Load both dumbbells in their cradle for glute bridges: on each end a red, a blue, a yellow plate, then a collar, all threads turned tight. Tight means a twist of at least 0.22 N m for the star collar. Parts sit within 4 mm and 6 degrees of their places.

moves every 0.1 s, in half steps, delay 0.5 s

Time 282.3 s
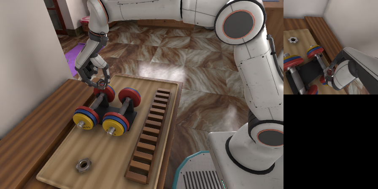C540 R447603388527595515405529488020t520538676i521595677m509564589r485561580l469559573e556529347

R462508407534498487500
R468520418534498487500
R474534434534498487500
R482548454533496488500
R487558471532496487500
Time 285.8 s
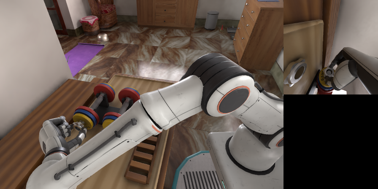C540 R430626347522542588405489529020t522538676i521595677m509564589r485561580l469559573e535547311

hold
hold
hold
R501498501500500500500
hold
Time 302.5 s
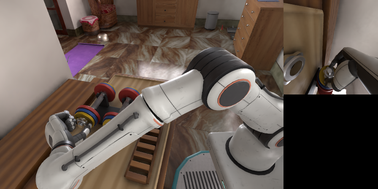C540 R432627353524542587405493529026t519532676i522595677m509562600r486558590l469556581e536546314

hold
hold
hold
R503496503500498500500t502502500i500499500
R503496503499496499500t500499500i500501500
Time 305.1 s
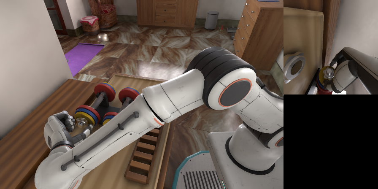C540 R431626353525543587404498529038t521525676i521606678m509562605r486557593l470556584e536545314

Rt500502500i500498500m499500500r500500501l500500501
Rt500507499i500494499m500500498r500500498l500500499
Rt499499501i499506501m500500502r500500502l500500501
hold
hold
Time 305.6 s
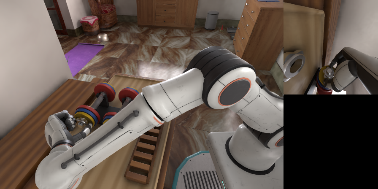C540 R432626354526542587404499529028t522531676i522598677m509562604r486557592l470556583e536545314

Rt500499500i500501500
Rt499500500i500497500
Rt500501500i500492500
R503498506t500505499i500496499r500500499
R503498506500498503500t500507499i500496499m500500498r500500498l501500499
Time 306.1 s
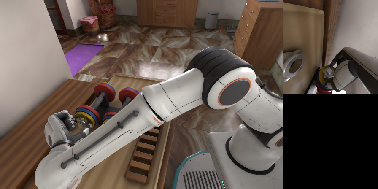C540 R431626354526542587404499529031t522530677i522603678m509562605r486557594l469556584e536546314

R504500507t500510499i500496499m500500497r500500497l501500498
R503500506501500507500t500510499i501494499m500500496r500500496l501500497
R503500506504500513500t500510499i501493499m500500496l500501497
R503500506506498519500t501507499i500497499r500501497
R504500507508498526500r500501499l500500499
R504500507508498523500t502507499
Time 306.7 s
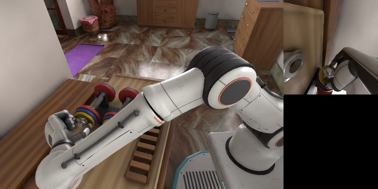C540 R432626354525543587404498529027t522532676i522598677m509562604r486557592l470556583e536545314

R504500507506498516500
R501498501499500496500
hold
hold
hold
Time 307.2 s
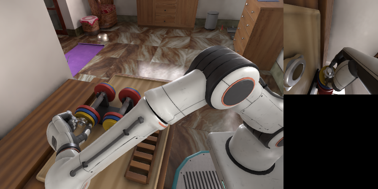C540 R432627353518542589406481528026t518533676i523599677m509562600r486558589l469556580e537545313

Ri500496500m500500501
Rt503505500i500497500l501500501
Rt503500500i499502500m500500502r500500502l501500502
Rt503493500i499508500m500500503r500500503
R501498501t503489500i499511500m500500503l500500503
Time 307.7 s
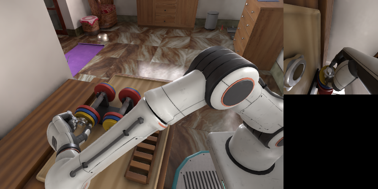C540 R432627353520542588406485529025t519534676i522598677m509562600r486558589l469556580e537545313

Rt502489500i499510500m500500503r500500503
R501498499t501494500i500505500m500500503r500499502l500499502
Rt500498500
hold
R500496494t500501500
R496488481
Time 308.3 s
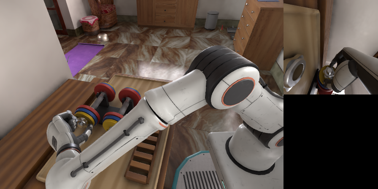C540 R432626353520542588406484529040t521524676i521609678m509561604r486558592l470556583e537545313

R495478472497502503500
R500468473491506508500
R502462485484508512500
R507460499480510516500
R511462509478512520500
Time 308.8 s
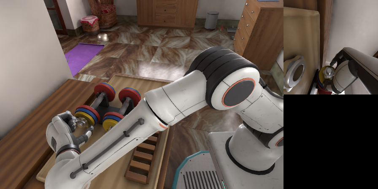C540 R431626351520542588406484529042t521523676i521610678m509561606r486557594l470555585e537545313

R512466510475514523500
R515474505474514522500
R517482495475514520500
R517486486475514520500
R519488482475514520500
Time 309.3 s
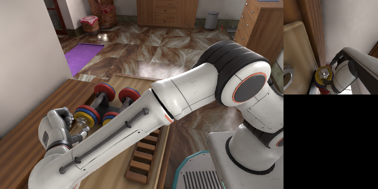C540 R432617347520557580411477539042t522523676i521610678m509561606r486557594l470555585e541540314

R521490478474514522500
R521494475475514520500
R521498472475514520500
R521500470475514520500
R522500468475514520500
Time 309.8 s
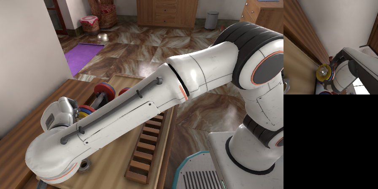C540 R436614343514580559424471558042t522523676i521610678m509561606r486557594l470555585e549534317

R522502468475514520500
R522504468474514522500
R521508470474514522500
R521512472475514520500
R519514474475514520500
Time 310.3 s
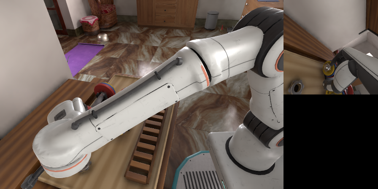C540 R440614335504592539437472572042t522523676i521610678m509561606r486557594l470555585e557529318

R519516477475514520500
R519522479475514520500
R518530484475514520500
R516536488475514520500
R512538492477512519500
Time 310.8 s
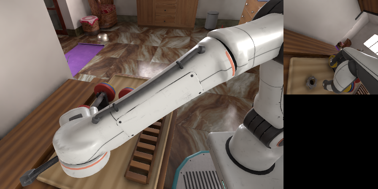C540 R445618324486598515455480587042t522523676i521610678m509561606r486557594l470555585e565524319

R507536499481510515500
R504526502487506509500
R503512503
hold
hold
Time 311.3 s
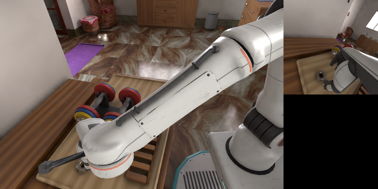C540 R448627319469595498468492594042t522523676i521610678m509561606r486557594l470555585e570522321

hold
hold
hold
R501496499
hold
hold
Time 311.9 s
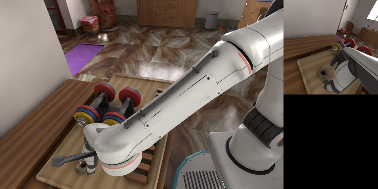C540 R448630319465594493470496595042t522523676i521610678m509561606r486557594l470555585e570522322

hold
R487508504497500500500
R473520506
R469530507497500500500
R472534505497498500500
R483534505
R493528501499500501500
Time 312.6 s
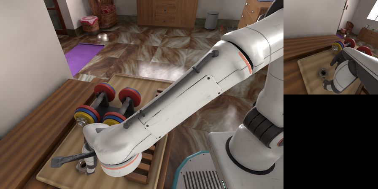C540 R447631319465594493470497595042t522523676i521610678m509561606r486557594l470555585e569522322

R500514500
hold
R504498502
hold
Rt500503500i500498500
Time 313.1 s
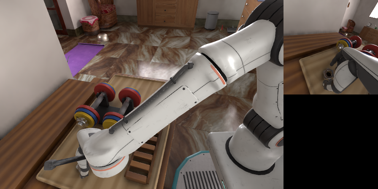C540 R440640320466594491470499595042t522523676i521610678m509561606r486557594l470555585e561526320

Rt500509500i500492500
R503498500t500512500i500489500
Rt500511500i500489500
Rt500498500i500489500
Rt500505499i500494499m500500498r500500499l500500499
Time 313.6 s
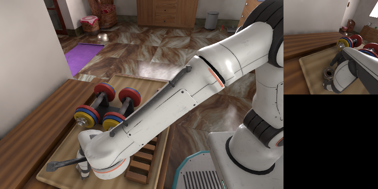C540 R440641320466594491470499595042t522523676i521610678m509561606r486557594l470555585e561526320

Rt501517496i502485496m500500496r500500496l501501497
Rt503532491i504476492m500499495l501501496
Ri504475492m500500495r500500496l501501496
R503502500t503531491i504471490m500500495r500500496l501501496
R503506500i503470490m500500495r500500496
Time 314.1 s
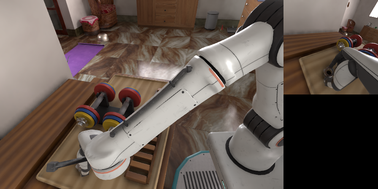C540 R441641320466594491470499595025t521533676i522596678m509561605r486557593l470555584e561526320

Rm500500496r499501496l500501497
R503506503i504470490m500500496r499501496l500501497
Rt502530491m500500496r499501496l500501497
Rm500500496r500501496l500501497
hold
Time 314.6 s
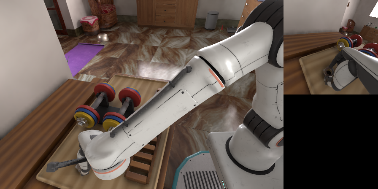C540 R441641319466593490470499595020t522537675i522595677m509561597r486557587l470557578e561526320

Rm500502498r500502498l500501498
R503504500
R503488500
R504470502500498497500t501530491m500501499r499502499
R504454504502492493500
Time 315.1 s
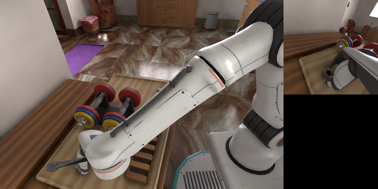C540 R440641320466593490470499595020t522537676i521595677m509562591r486559581l469559573e561526320

R505448506503486486500
R508456506505482479500
R508466506507478475500
R508476509508476473500
R508480509507476475500
R507484507505476473500
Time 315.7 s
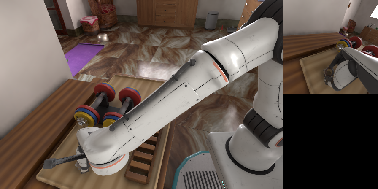C540 R441634320470595490466499594021t521537676i521595677m509564589r485561580l469559573e564524322

R508482506507476475500
R508484506507476475500
R508484506507476475500
R508484506508476473500
R508484506507476475500
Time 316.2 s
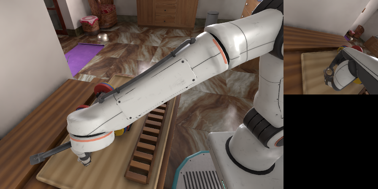C540 R444627322495600493447503585021t521537676i521595677m509564589r485561580l469559573e563525323

R508486506507476475500
R508484506507476475500
R510486505507476475500
R510486505507476475500
R510488505505478473500
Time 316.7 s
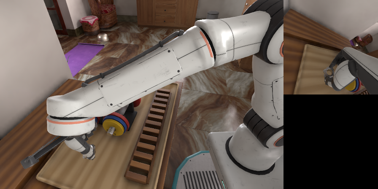C540 R448623324523597502430515570021t521537676i521595677m509564589r485561580l469559573e558527323

R510486505507476472500
R510488505508476473500
R510488502507476475500
R511488503507476475500
R511488503507478475500
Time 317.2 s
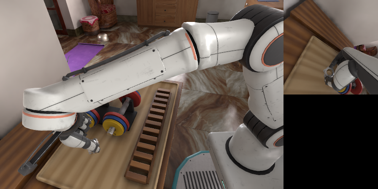C540 R451620325542590515422528556021t521537676i521595677m509564589r485561580l469559573e551531322

R511492503508478473500
R510494505507476475500
R511498506507476475500
R511500503507478475500
R510504502507480475500
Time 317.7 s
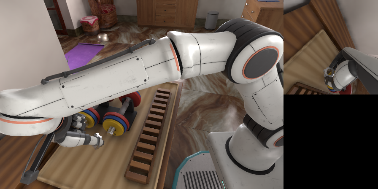C540 R454616327558575532420544540021t521537676i521595677m509564589r485561580l469559573e545536320

R510506505507478475500
R510510505507478475500
R510514505506480478500
R508518503506480478500
R510522505505480476500
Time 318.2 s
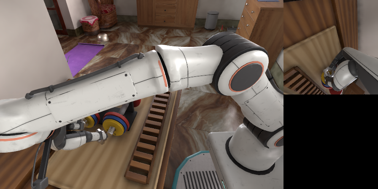C540 R457615329565556551426562526021t521537676i521595677m509564589r485561580l469559573e539542317

R507526504506480478500
R507528504506480478500
R507532504505480479500
R507536504505482479500
R506532503505484485500
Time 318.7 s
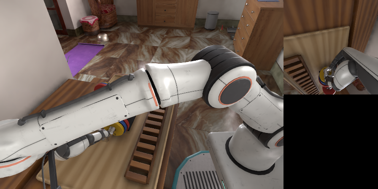C540 R459618331564538567438577516021t521537676i521595677m509564589r485561580l469559573e535547314

R503524503503488489500
R503510503502494493500
hold
hold
R502494511499502501500
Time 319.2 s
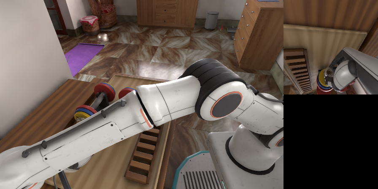C540 R460627332556522580452587511021t521537676i521595677m509564589r485561580l469559573e532552310

R506490521500504500500
R508492526500504500500
R508496523
R509498522
R508498520500500503500
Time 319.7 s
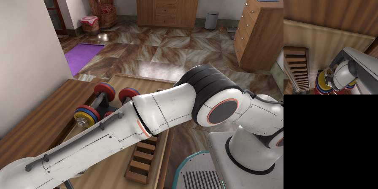C540 R460628333555519581454588510021t521537676i521595677m509564589r485561580l469559573e531553310

R505498514505500514500
R507498513509500530500
R507496510510498537500
R507498510510498537500
R507498510510498537500
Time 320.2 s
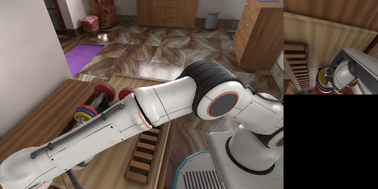C540 R462627338557519580454588511020t521538675i521595677m509564589r485561580l469559573e532550313

R508498512510500537500
R508498512510500537500
R508498512510498537500
R508498512510498537500
R507500510510498534500
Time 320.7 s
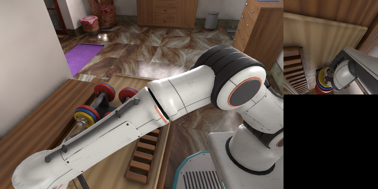C540 R462627338551527582432571519021t522538675i521595677m509564589r485561580l469559573e541541312

R505500512506498521500
hold
hold
R501498501500500500500
hold
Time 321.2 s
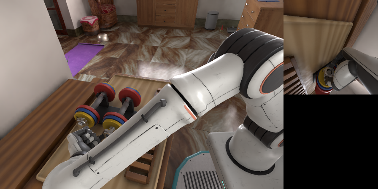C540 R462626338540534585412542524021t522538675i521595677m509564589r485561580l469559573e549535311

hold
hold
R501498501500500500500
hold
hold
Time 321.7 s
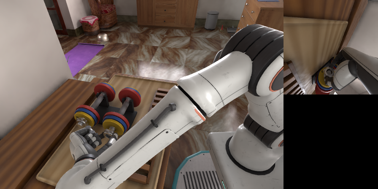C540 R462626338538535585410536525021t522538676i521595677m509564589r485561580l469559573e549535311

hold
Rt500528492i505471491
R504500507501498504500t500514497i503486497
R505500512503498509500t500499500i500501500r501500500l499500500
R505502512502498511500
R504502510502498511500t500498500i499501500
Rt500498500i500502500
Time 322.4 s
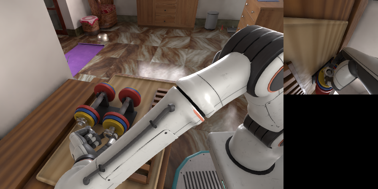C540 R462626338538535585410536526021t522538676i521595677m509564589r485561580l469559573e549535311

R504500507501500504500t500498500i500503500r499500500l501500500
R503500506501500504500t500491500i500511500m500499506r499498505l502498505
R504498504t500483501i500518501m500497510l501499505
R511494503498500489500t500476500i500519500m500497511r500496506l501498505
R517488501492500474500t500480500i500517500m499500509r500498507l502497505
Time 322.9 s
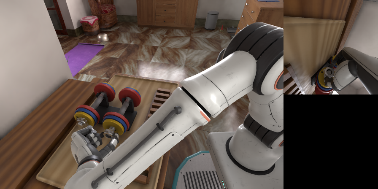C540 R462627339534536587407528525026t522533676i521598677m509564589r486561580l468559573e551534311

R518480499491500467500t500490500m499501506r500499507l502497505
R517472498491502467500r500500506l501498504
R506466497493502469500t500501500m500500502l500500503
R494464503493502469500t500501500r500500502
R496460504491502467500l500501502
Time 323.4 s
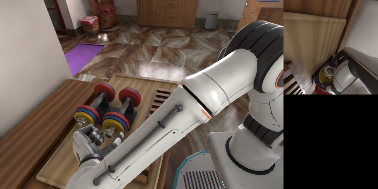C540 R464626339537535586410536525059t521510676i521619678m509561601r486557587l469556579e552533312

R503452500493502469500
R523456495496500481500i500498501
R541466492i501496501
R556488486
R560516485i504490501
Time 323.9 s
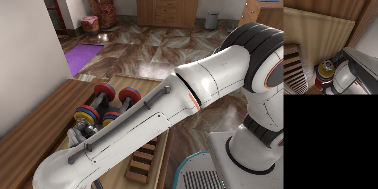C540 R466615339549527583428566521065t521508676i521627678m509562605r486557593l469555584e548535313

R554546485i506490501
R539568492
R504564502i503511500
R480556513i501514500
R460540521i500517500
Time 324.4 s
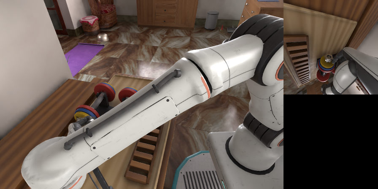C540 R476610336549526583429567521059t521508676i519614678m509562605r486557594l469556585e555530314

R448520524i499515499
R444494522i499510499
R451472518i498504499
R473454512i497497500
R490444507i497494500
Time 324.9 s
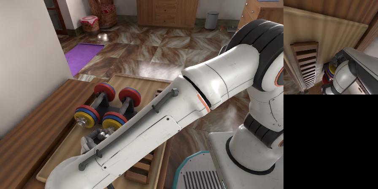C540 R474625337550524583432571520064t522508676i525625678m509562605r486557594l469556585e549535312

R514444501
R533452494i499495501
R549470488i500495501
R557492485i502493501
R557520485i504491501
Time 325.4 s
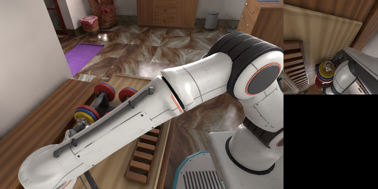C540 R465616340550525583432570520066t521508676i522629677m509562605r486557594l469556585e545537313

R554548485497504494500i506491501
R533566494
R503564503i503511501
R477556513i501515500
R457542521i499517500
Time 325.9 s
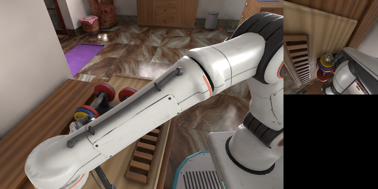C540 R477611337549526583429568521058t521508676i520613678m509562605r486557594l469556585e556530314

R445518523i499515499
R444494522i498510499
R456470517i498503499
R471454513i497496500
R493444507i498494500
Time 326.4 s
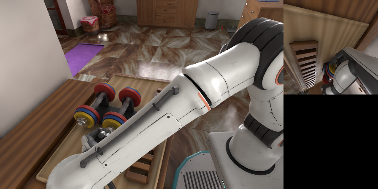C540 R475624337550524583432570521062t522508676i525622679m509562605r486557594l469556585e549534313

R516446499i499494500
R534456493
R549470488i500495500
R559496484i501493501
R559520484i504490502
